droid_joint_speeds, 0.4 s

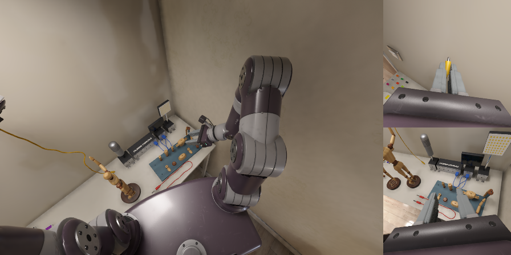R joints 26 11 33 134 97 51 3, 349 -141 318, 45 64 -63, 82 -57 0, 41. L joints 20 -10 3 115 115 -31 79, 425 430 640, 55 69 -47, 79 -62 0, 11. Torso joints 817. Base. Camera 9 -25 922, 54 -20 -82, -34 -94 0

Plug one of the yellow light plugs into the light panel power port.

[0.00, 0.00, 0.00, 0.00, 0.00, 0.00, 0.00, 0.57, -0.06, -0.02, 0.05, 0.01, -0.18, -0.04, 0.18, 1.00, 0.000, 0.000, 0.000, 0.000]
